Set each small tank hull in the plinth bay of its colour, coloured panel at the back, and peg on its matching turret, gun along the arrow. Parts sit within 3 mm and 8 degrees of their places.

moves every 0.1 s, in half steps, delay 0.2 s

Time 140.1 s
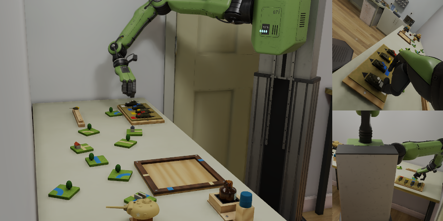C516 R463604662502600497542496409011t518529607i517566608m506543574r490540566e494504700

B533501518
B544501527
B547502529
B540501524
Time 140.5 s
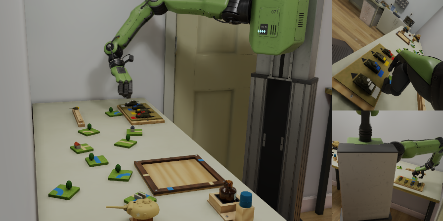C516 R458604652502600496544496410011t518529607i517566608m506543574r490540566e490505693

B526501515
hold
hold
hold
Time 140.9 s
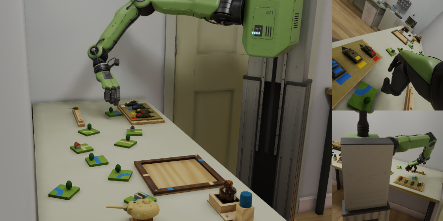C516 R449604628502600497549496413011t518529607i517566608m506543574r490540566e478504671

hold
hold
hold
hold
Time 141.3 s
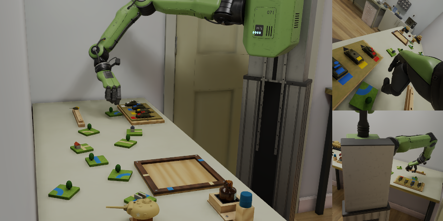C516 R450604630502600497549496413011t518529607i517566608m506543574r490540566e478504671

R494494497499506501500
R484490491496512502500
R476486485494518503500
R470482482493522504500
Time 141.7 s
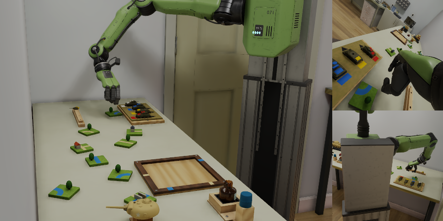C516 R449604630502600496547496412011t518529607i517566608m506543574r490540566e478504671

R463480481490528505500
R458480480489534506500
R457484479489536506500
R457488481489536506500
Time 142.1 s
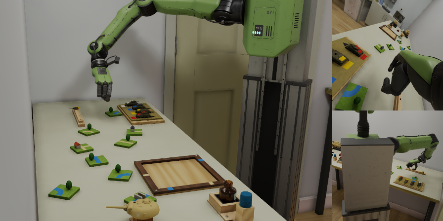C516 R441600626497599490530491405011t518529607i517566608m506543574r490540566e479505675

R457490484489536506500
R459492486489538506500
R461496488489538506500
R463500492489538506500
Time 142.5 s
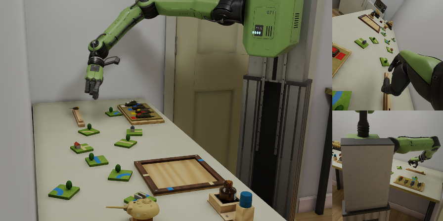C516 R432597622490598484504485401011t518529607i517566608m506543574r490540566e481508680

R464500494489536506500
R466500495487536505500
R467502497487538505500
R469504498490538505500
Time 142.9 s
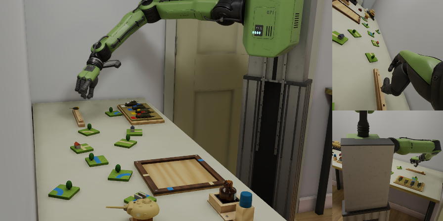C516 R423597620481596480478476405011t518529607i517566608m506543574r490540566e483513685

R470504499490538505500
R472502501490538505500
R473504502489538503500
R476504505489538503500
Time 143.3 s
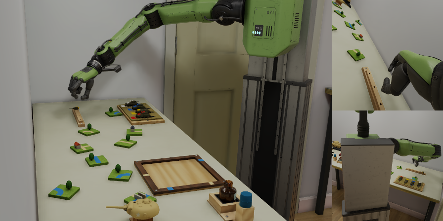C516 R416597620473594479453468417011t518529607i517566608m506543574r490540566e486519689

R478504506490538502500
R478502506492538503500
R480502506492536503500
R482502508490536502500
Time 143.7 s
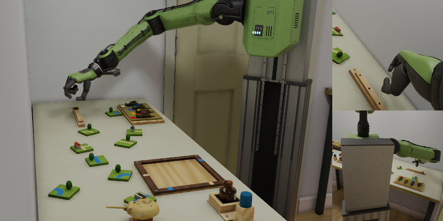C516 R411598621465592481433462436011t518529607i517566608m506543574r490540566e489526691

R482500510490538502500
R485500510492538500500
R488500510492538500500
R489500512490538499500
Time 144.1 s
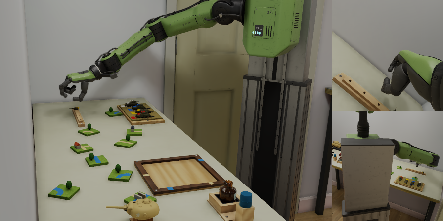C516 R407598624460590485419457460011t518529607i517566608m506543574r490540566e491534691

R489500514490538499500
R489500514491538497500
R492500514491538497500
R495498514493538496500
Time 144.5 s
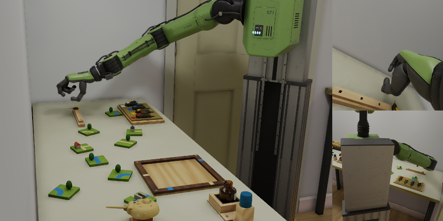C516 R404598627457590490411456487011t518529607i517566608m506543574r490540566e493542689

R496496516493538496500
R496496516493538496500
R498498517491538495500
R499498518491538495500
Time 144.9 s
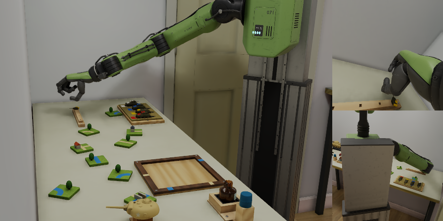C516 R403598630458591497410459515011t518529607i517566608m506543574r490540566e494549684

R501498520493538493500
R503498517493536493500
R505498515493536493500
R505498518493538493500
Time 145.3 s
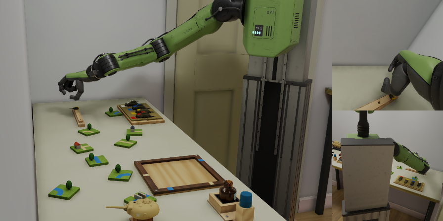C516 R403598634462593502416465542011t518529607i517566608m506543574r490540566e494554678

R506498517491538492500
R508500518493538490500
R509502517493536490500
R510504515493536490500
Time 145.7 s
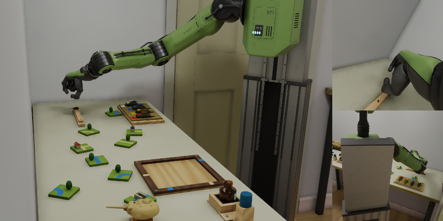C516 R405598638469595506429473565011t518529607i517566608m506543574r490540566e493557670

R512504517491538492500
R513504515493538490500
R513508515493536490500
R515510514493536490500
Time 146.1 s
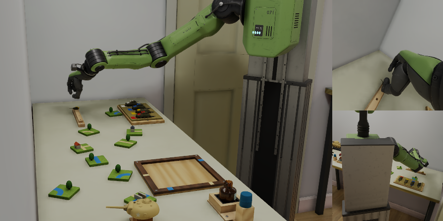C516 R407599641477597507449482584011t518529607i517566608m506543574r490540566e491558663

R516514512493536490500
R516514509494534492500
R514514508496530493500
R513514504496524493500
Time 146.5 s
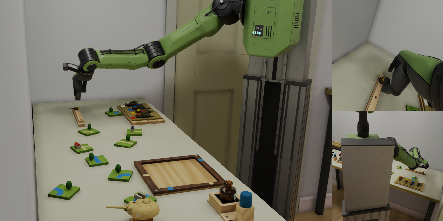C516 R411602644486599507472489595011t518529607i517566608m506543574r490540566e489557655

R510512504496518496500
R507508501499512499500
R504504501499506499500
hold
